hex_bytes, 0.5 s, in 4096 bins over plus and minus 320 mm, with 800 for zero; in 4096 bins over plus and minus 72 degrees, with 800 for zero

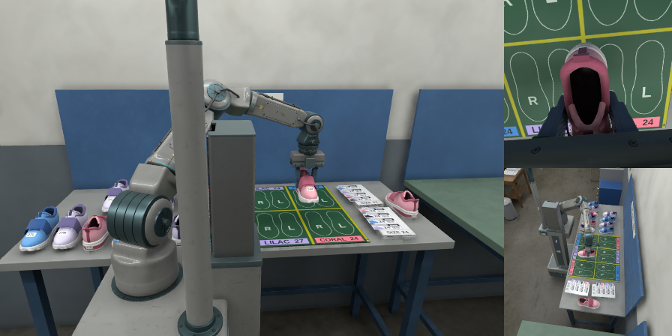R 194 440 1050, -1 100 0, 100 1 9, 45. Base. Camera 585, 0 34 94, 100 -1 0

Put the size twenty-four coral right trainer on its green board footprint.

7D48D1A097F87FF7F2AD8800800800
